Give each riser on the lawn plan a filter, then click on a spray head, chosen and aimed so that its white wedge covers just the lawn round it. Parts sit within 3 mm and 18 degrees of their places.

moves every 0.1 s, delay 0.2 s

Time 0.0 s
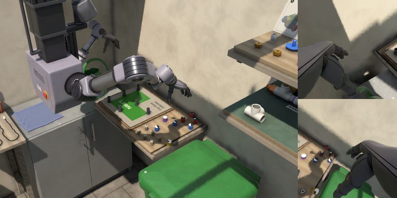C535 R543760634500600500580500561096t515488623i526605624m505606625r484606622l460602603e491671555 L441770801500600500420500439096t515512623i526395624m505394625r484394622l460398603e379774742

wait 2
Lr501511501l500502501
Lr504542494l505524507
Lr505563467l511553495
Lr503549448l512559467
Lr501520458l507536454
Lr500503480l501509467
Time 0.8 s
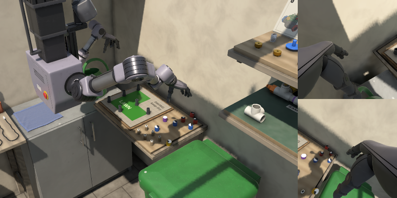C535 R543760634500600500580500561096t515488623i526605624m505606625r484606622l460602603e491671555 L441770801500600500420500439096t515512623i526395624m505394625r489451601l469441605e379774742

Lr500501493l499498486
Lr500500495l500499494
R499501499501501501500 L501503494500501500500t500496501i500503501m500504500
R499504498504502503500 L502508483500503500500t500493501i499507501m500507500
R498506496506502504500 L506514471500508500500t500491501i499510501m500510500
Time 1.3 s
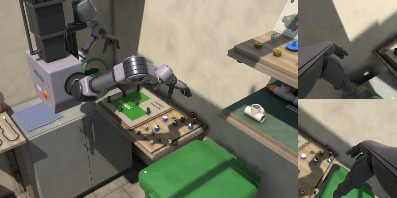C535 R543761634499600501580500560096t515488623i526605624m505606625r484606622l460602603e491671554 L441770800500600500420500440096t515511623i526395625m505395625r489460566l473462560e379775742

R497507496507503505500 L511517461500515500500t500490500i499510500m500510500
R496508496508503505500 L515518455500520500500t500490500i499509500m500511500
R496509497510504506500 L517519451499523500500t500489500i499510500m500511500
R495509497510504507500 L515520449499523500500t500489500i499510500m500511500
R494510498511504507500 L512520449499524500500t500489500i499510500m500511500
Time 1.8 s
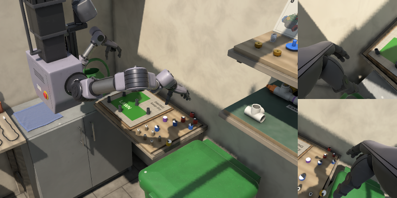C535 R541764633492599513583499557096t515488623i526605624m505606625r484606622l460602603e492679547 L445778783500600501408500460072t515497624i524410626m505410625r489460566l473462560e378782735

R493511498512504508500 L506521449500524500500t500489500i499510500m500511500
R492512499513505509500 L501523448500524500500t500490500i499510500m500511500
R491511500513505509500 L494525450499524500500t500490500i499511500m500510500
R490511502514505509500 L488526452499524500500t500491500i499506500m500505500
R489511504515505509500 L483528457499523500500t500497500i500505500m500504500
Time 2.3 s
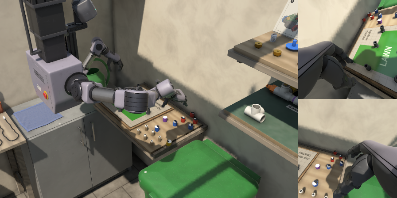C535 R537770633479591537587500549096t515488623i526605624m505606625r484606622l460602603e491701532 L448790753500600501400500506035t515479624i523428626m505429625r489460566l473462560e378795718

R489510505515505509500 L481529461499521501500t500497500
R489509506515505509500 L483526470499515501500t500493498i500506498m500505498r500500499l500500499
R489508507515505509500 L488523480499509500500t500499500i500500499m500501500r500499500
R488507509516504510500e483556494 L493516489t500501500i500499500r500500501
R487507511516504510500e482553497 L497508496500501500500r500500501
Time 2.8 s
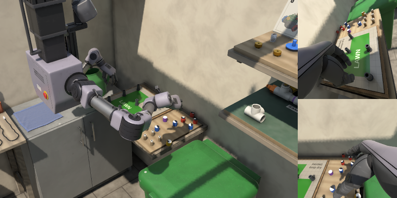C535 R531774637470573562591503541096t515488623i526605624m505606625r484606622l460602603e485729523 L440804735500600500407500537021t515471623i522436624m505435624r489460566l473462559e366802706

R488505512516504509500e480551501 Ll500500501
R487503512516505509500
R487501513516504509500
R488501513516504510500
R488499514516504509500
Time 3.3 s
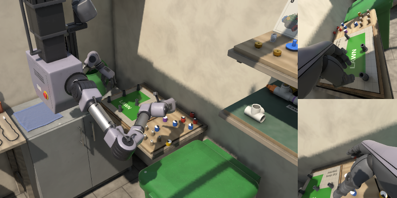C535 R524775644465546582593507535096t515488623i526605624m505606625r484606622l460602603e474756524 L439806734500600500407500538025t515473624i522433625m505434625r489460567l473462560e365802704

R488498514515504509500
R489497514515503509500
R490495513514503508500
R491494512513503507500
R491494512513503507500
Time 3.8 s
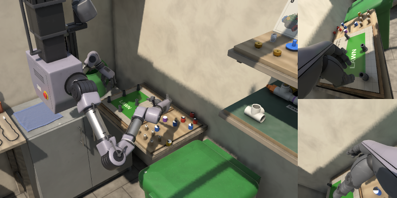C535 R518773651466518592594513532096t515488623i526605624m505606625r484606622l460602603e464775532 L439806734500600500407500538025t515473624i522433625m505434625r489460567l473462560e365802704

R492494511512503507500
R493493510512502506500
R493493509511502505500
R494493508509502505500
R495494508508502505500
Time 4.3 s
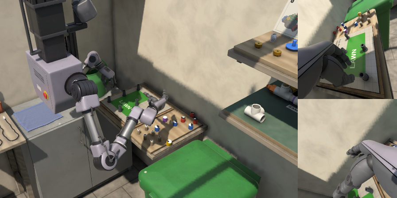C535 R514768657470490595594517531096t515488623i526605624m505606625r484606622l460602603e450792546 L439806734500600500407500538025t515473624i522433625m505434625r489460567l473462560e365802704

R496495507507501504500
R497496504505501503500
hold
hold
R501500500
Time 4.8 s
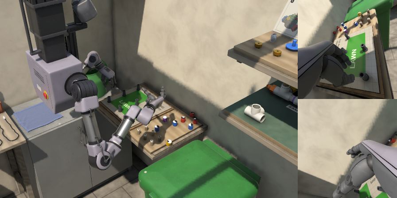C535 R512765660474479594593519531096t515488623i526605624m505606625r484606622l460602603e445798553 L439806734500600500407500538025t515473624i522433625m505434625r489460567l473462560e365802704

hold
R500497500e500497500 L500497500e500497500
R500490500e500490500 L500490500e500490500
R500482500e500482500 L500482500e500482501
R500476500e501478500 L500476500e501478501
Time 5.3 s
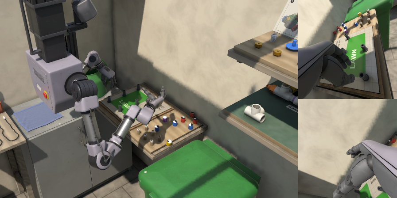C535 R512764660474479594593519530096t515488623i526605624m505606625r484606622l460602603e445797554 L439805734500600500407500538025t515473624i522433625m505434625r489460567l473462560e365802704

R500477500e501478500 L500476500e501478502
R500480500e500479500 L500480500e500479500
R500487500e498483500 L500487500e499483498
hold
hold
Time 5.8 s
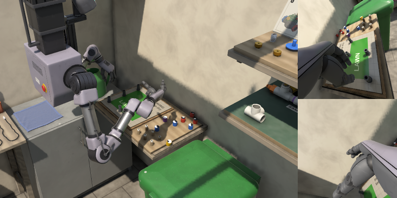C535 R512753660474479594593519531096t515488623i526605624m505606625r484606622l460602603e445785553 L439794734500600500407500538025t515473624i522433625m505434625r489460567l473462560e365790704

hold
hold
hold
B500498499
B501492497
B503482493
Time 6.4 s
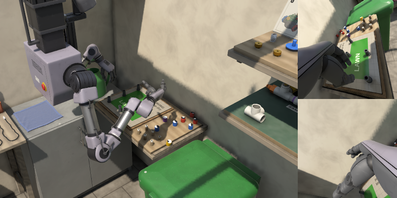C535 R512753660474479594593519530096t515488623i526605624m505606625r484606622l460602603e445785553 L439794734500600500407500538025t515473624i522433625m505434625r489460567l473462560e365790704

B505471489
B507461485
B508452481
B509445478
B510438476
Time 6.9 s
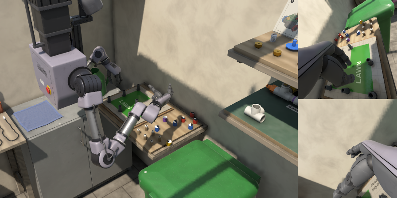C535 R523753646477479595594519527096t515488623i526605624m505606625r484606622l460602603e450785544 L453794723500600500409500541025t515473624i522433625m505434625r489460567l473462560e376790697

B510435475
B510433474
B511431472
B511431472
B510433474
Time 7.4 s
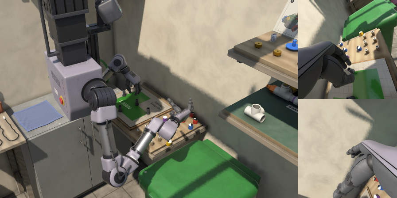C535 R551753606487479597597519517096t515488623i526605624m505606625r484606622l460602603e469785509 L489794689500600500413500550025t515473624i522433625m505434625r489460567l473462560e411790670

B510438476
B509444478
B508449480
B507457483
B506467487
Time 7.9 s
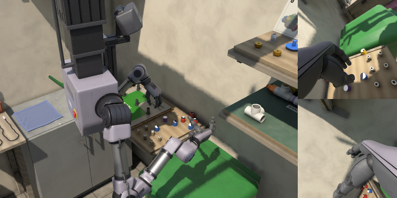C535 R571753569495479598598519509096t515488623i526605624m505606625r484606622l460602603e481785480 L517794657500600500418500557025t515473624i522433625m505434625r489460567l473462560e438790644

B504478491
B502488495
hold
hold
hold
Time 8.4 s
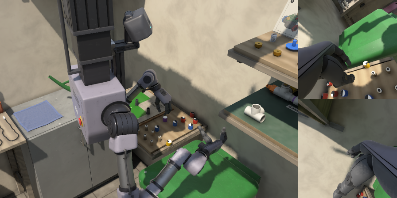C535 R577753555498479598598519506096t515488623i526605624m505606625r484606622l460602603e485785469 L525794645500600500420500560025t515473624i522433625m505434625r489460567l473462560e446790635

hold
hold
hold
hold
L498509495500501500500
L497518490500503500500
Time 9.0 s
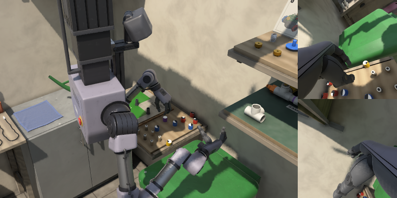C535 R577753556498479598598519506096t515488623i526605624m505606625r484606622l460602603e485785470 L525794646500600500420500560025t515473624i522433625m505434625r489460567l473462560e446790636

L494528483500506500500
L493534480500509500500
L494538481500510500500
L496537485500509500500
L497533491500506500500
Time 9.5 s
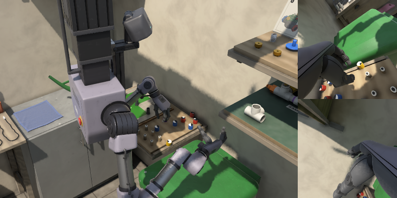C535 R577753556498479598598519506096t515488623i526605624m505606625r484606622l460602603e485785470 L523806639500600500426500567025t515473624i522433625m505434625r489460567l473462560e443793622

L498524496500504500500
L499513499
hold
hold
hold
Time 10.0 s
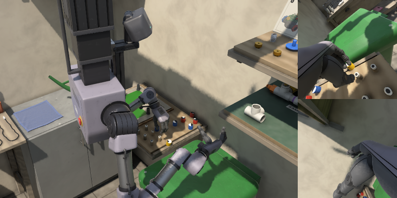C535 R577753556498479598598519506096t515488623i526605624m505606625r484606622l460602603e485785470 L521819635500600500432500574025t515473624i522433625m505434625r489460567l473462560e441794618

hold
L500509500
L500519500
L500524500
L500523500t500499500i500502500m500502500
L500519500i500501500m500501500
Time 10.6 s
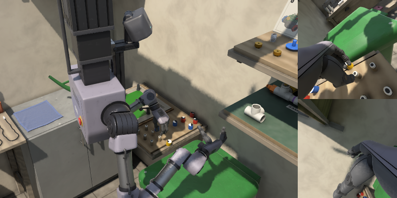C535 R577753556498479598598519506096t515488623i526605624m505606625r484606622l460602603e485785470 L521823635500600500432500573025t515473624i522433625m505434625r489460567l473462560e440794617

L500513500t500496499i500502499m500502499r500500499l500500499
L500507500t500500501i500501500m500501500
Li500499500m500499500
Lt500498500i500501500m500502500
Lt500498500i500501500m500501500
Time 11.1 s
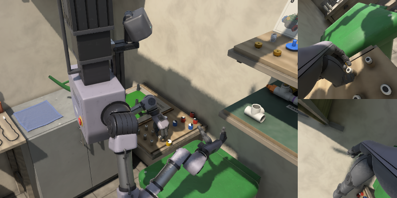C535 R577753556498479598598519506096t515488623i526605624m505606625r484606622l460602603e485785470 L522832635500600500432500574022t515472624i522435625m505436625r489460566l473462559e439794616

Lt500495499i500504500m500505500
Lt500495500m500504500
Li500504500m500505500
Lt500497500i500504500m500505500
Lt500501500i500504500m500505500
Li500505500m500500499
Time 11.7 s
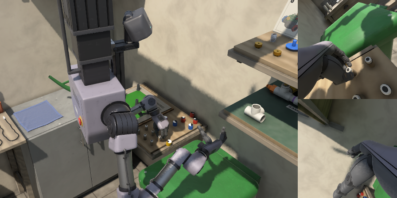C535 R577753556498479598598519506096t515488623i526605624m505606625r484606622l460602603e485785470 L522831635500600500432500573013t515467624i522439625m505441625r489460566l473462559e439794616

Lt500495499i500501500m500501499
Lt501489497i500501499m500503498r500500498l500500498
Lr500500497
Li500503499m500504499r500500497l500500497
Lt500493498i500505498r500500497
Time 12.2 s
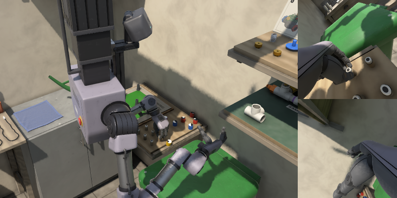C535 R577753556498479598598519506096t515488623i526605624m505606625r484606622l460602603e485785470 L522831635500600500432500573010t515466624i521441626m505442625r489460565l473462559e439794616

Lm500505498r500500497l500500498
Lr500500497l500500498
hold
L500498500r500499497l500499498
L500488500
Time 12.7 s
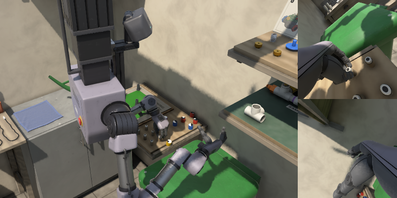C535 R577753556498479598598519506096t515488623i526605624m505606625r484606622l460602603e485785470 L522831635500600500432500573009t515465624i521441625m505442625r489460560l473462554e439794616

L499476501
L492466508500503500500t501492498r500499499l500499498
L484463518500507500500
L474469530500512500500t501491497m500505498r500499499
L467478537500517501500t501490497m500506498r500499499l500499499
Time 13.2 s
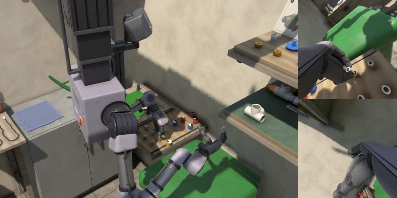C535 R577753556498479598598519506096t515488623i526605624m505606625r484606622l460602603e485785470 L520821637501600500434500575009t515465624i521441625m505443625r488458557l472461552e437793624

L463485541500520501500t501489497i500505499
L462490542499520500500
L461493543499520500500t501490497m500506497
L460495544499520500500
L462496542499519500500
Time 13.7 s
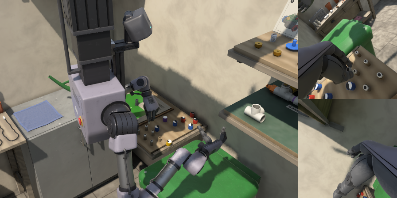C535 R577753556498479598598519506096t515488623i526605624m505606625r484606622l460602603e485785469 L504811655500600501458499591008t515465624i521441625m505443625r488457556l472460551e421779657

L462497543500519500500
L462499543500520501500
L460500543500520501500
L461501542500520501500
L461501542500520500500
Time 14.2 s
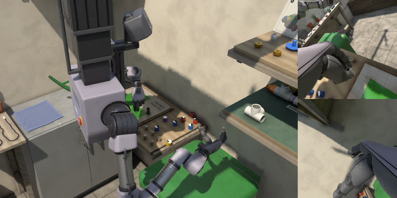C535 R577753556498479598598519506096t515488623i526605624m505606625r484606622l460602603e485785469 L484809678501600500493500600008t515465624i521441625m505443625r488457556l472460551e409753679

L463502540500518500500
L466504537500515501500
L473505530501510501500
L480505522
L489503512
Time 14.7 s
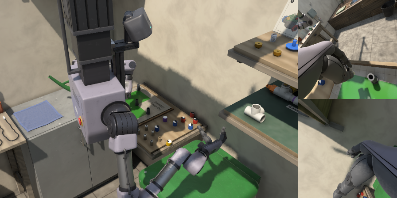C535 R577753556498479598598519506096t515488623i526605624m505606625r484606622l460602603e485785470 L464810699501600499525500597008t515465624i521441625m505443625r488457556l472460551e407742685

hold
L500501500500501500500
hold
hold
L500504499
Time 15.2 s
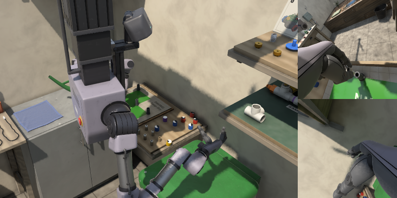C535 R577753556498479598598519506096t515488623i526605624m505606625r484606622l460602603e485785470 L459812706501600500530500595008t515465624i521441625m505443625r488457556l472460551e406741685

L500509499
L500511499
L501511500
L501512501
L500514500
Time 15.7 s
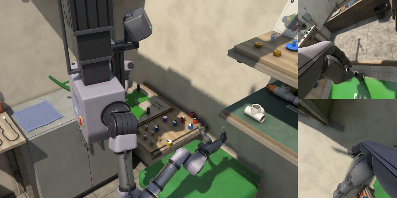C535 R577753556498479598598519506096t515488623i526605624m505606625r484606622l460602603e485785470 L459815705500600500530500595008t515465624i521441625m505443625r488457556l472460551e407746683

L500515500
L500514501
L500510501
L500506500t500492498i500504499m500504499
Lt500497499i500501499m500501499
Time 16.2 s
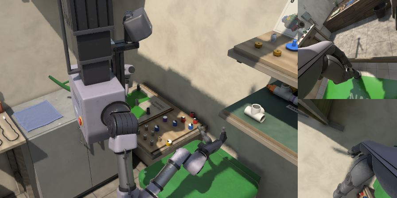C535 R577753556498479598598519506096t515488623i526605624m505606625r484606622l460602603e485785470 L459822706500600500530500595008t515465624i521441625m505443625r488457556l472460551e410754679

Lt500501500i500499500m500499500
hold
Li500499500m500498501
Lt500500499i500498500
Lt500502499i500497500m500495501
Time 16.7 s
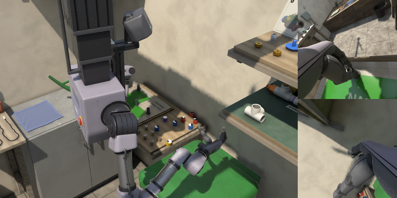C535 R577753556498479598598519506096t515488623i526605624m505606625r484606622l460602603e485785470 L459823706500600500530500595011t515467625i522440625m505443624r488457556l472460551e410754679

Lt500503499i500497500m500494501
Lt500503500m500493501
Lt500501501m500493502
Li500499500
Lm500499500r500502504l500502504
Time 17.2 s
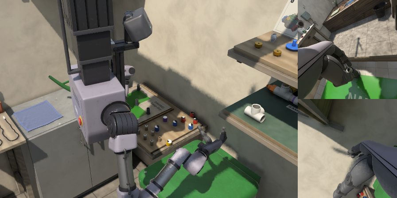C535 R577753556498479598598519506096t515488623i526605624m505606625r484606622l460602603e485785470 L459823706500600500530500595018t515470624i522437625m505438625r488457556l472460551e410754679

Lm500501500r500501505l501503505
Lr500500506l501502506
Lm500501500r500501506l500501505
L501498500t500502500i500498500m500499500
L502490499t500503500i500497500m500498500r500501503l500500502
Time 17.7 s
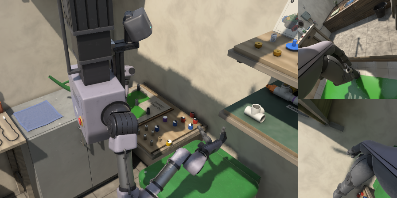C535 R577753556498479598598519506096t515488623i526605624m505606625r484606622l460602603e485785470 L459823706500600500530500595020t515470625i522436625m505435626r488458562l473462557e410754679

L506481494500499500500
L517483482500494501500
L529490468500489500500m500499500
L538496459499485500500
L539498458499482500500
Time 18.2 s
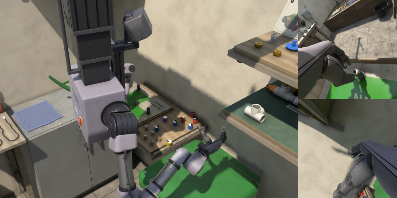C535 R577753556498479598598519506096t515488623i526605624m505606625r484606622l460602603e485785470 L462817703500600501527499596025t515473625i522433625m505434626r489460566l473463559e409750681

L541499458500481499500
L539500458500481499500
L540500456499480499500
L540501457499481500500
L540501457500481500500
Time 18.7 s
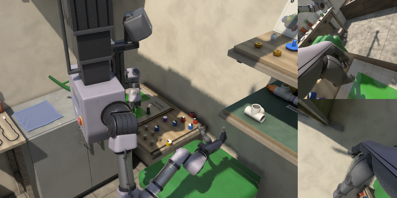C535 R577753556498479598598519506096t515488623i526605624m505606625r484606622l460602603e485785470 L482816681500600501496499600025t515473625i522433625m505433626r489460566l473463559e411759675

L540502457500481499500
L538504460500482499500
L535505463500485500500
L529506469500490500500
L521506477500495500500
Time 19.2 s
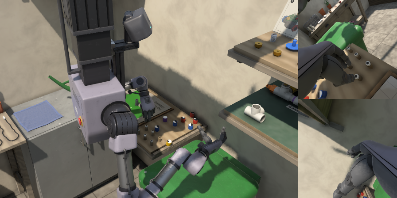C535 R577753556498479598598519506096t515488623i526605624m505606625r484606622l460602603e485785470 L502817658500600500463500593025t515473625i522433625m505433626r489460566l473463559e421779657

L510504489
L503501497
hold
hold
hold
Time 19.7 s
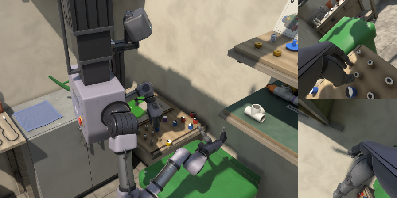C535 R577753556498479598598519506096t515488623i526605624m505606625r484606622l460602603e485785470 L512819648500600500454500589025t515473625i522433625m505433626r489460566l473463559e432789641

hold
hold
L500501501
hold
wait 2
L500509500
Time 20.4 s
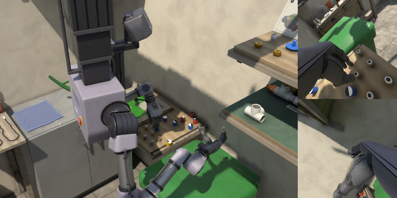C535 R577753556498479598598519506096t515488623i526605624m505606625r484606622l460602603e485785470 L512819649500600500454500589025t515473625i522433625m505433626r489460566l473463559e432789641

L500519499
L500524499
L500523500t500497500i500501500m500502500
L500518500t500498499i500500501m500501499
L500513500t500494499i500502500m500503499r500500499l500500499
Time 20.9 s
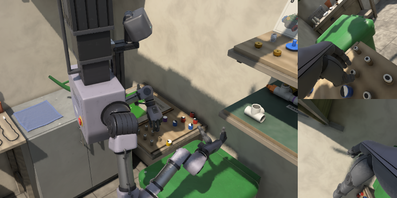C535 R577753556498479598598519506096t515488623i526605624m505606625r484606622l460602603e485785470 L512828648500600500454500589024t515472625i522433625m505433626r489460566l473463559e432790637

L500507500t500499500m500502500r500500501l500500501
Li500502499m500500501
Lt500497499i500504499m500502499r500500499l500500499
Lt500499500i500503500m500503500r500501500l500500499
Lt500497500i500503500m500505500
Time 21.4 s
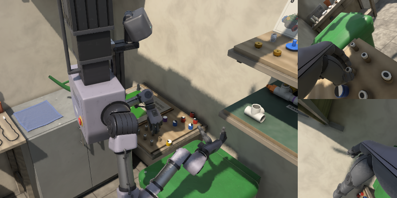C535 R577753556498479598598519506096t515488623i526605624m505606625r484606622l460602603e485785470 L512832648500600500454500589018t515469624i522436625m505436625r489460566l473463560e432790636

Li500503501r500500501l500500501
Lt500497500i500504500m500505500
Lt500499500i500504500m500500499
Li500501500m500501500
Lt500494498i500502499m500503499r500500498l500500499
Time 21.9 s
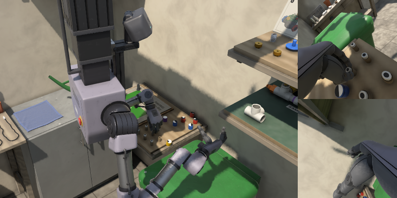C535 R577753556498479598598519506096t515488623i526605624m505606625r484606622l460602603e485785470 L512832648500600500454500589011t515467624i522441626m505441625r489460566l473463560e432790636

Lt501493498i500503499r500500497l500500497
Lt501493498i500504498m500504498r500500497
Li500505498r500500497l500500497
Lt500493498r500500497l500500498
Li500504499r500500497l500500498
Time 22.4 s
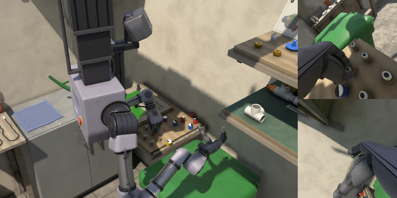C535 R577753556498479598598519506096t515488623i526605624m505606625r484606622l460602603e485785470 L512832648500600500454500589009t515465624i521441625m505441625r489460563l473463556e432790636

Lm500504499r500500497l500500498
L500498500
L500489500t501493498r500499497l500499498
L499478502m500504498l500499498
L496468511
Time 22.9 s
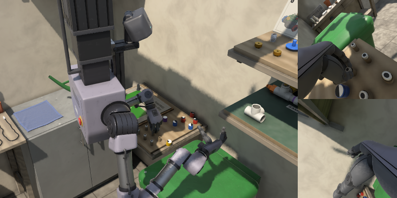C535 R577753556498479598598519506096t515488623i526605624m505606625r484606622l460602603e485785470 L512830648500600500454500589009t515465624i521441625m505442625r488459558l473462553e432790636

L492465521500501500500t501492498i500505499r500499499l500499499
L486471534500504500500l500499499
L481480543500507500500t501490497m500505498r500499499l500499499
L476486548499508500500i500505498r500499499l500499499
L474489548499508500500
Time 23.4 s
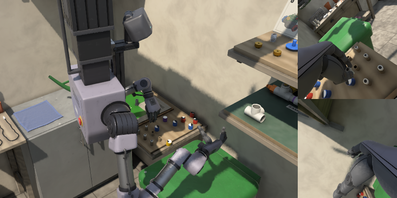C535 R577753556498479598598519506096t515488623i526605624m505606625r484606622l460602603e485785470 L507816659500600501457499590008t515465624i521441625m505442625r488458556l472461551e427783652

L471492548500508500500
L469494547500508500500
L467496545500508500500
L466496544500508500500
L464497542500508500500
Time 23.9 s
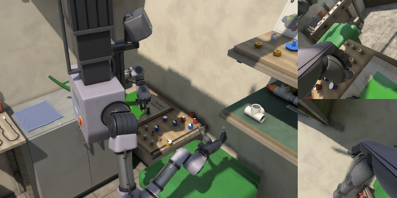C535 R577753556498479598598519506096t515488623i526605624m505606625r484606622l460602603e485785469 L493811684500600500471500596008t515465624i521441625m505442625r488457556l472460551e416762675

L462498541500508501500
L461499540500508501500
L461500537500508500500
L459500535501508500500
L456500535501508501500
